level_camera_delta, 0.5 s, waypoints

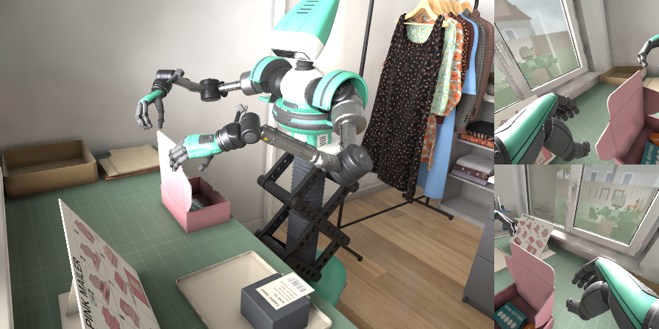R -315 395 1270, 22 87 -45, -68 -20 -71, 28, tips 15 25 125, 21 68 125, 4 68 125, -12 69 122, -28 71 110. L -148 407 953, -34 87 36, 94 31 14, 55, tips 15 -12 124, 21 -82 125, 4 -82 125, -12 -83 121, -28 -85 110. Base. Camera 1440, 1 39 92, 100 -3 0

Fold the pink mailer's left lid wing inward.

R519458458514469549501t500499500i500500500m500500500r500500500l500500500 L508555452556466486501t500500500i500500500m500500500r500500500 B500500500
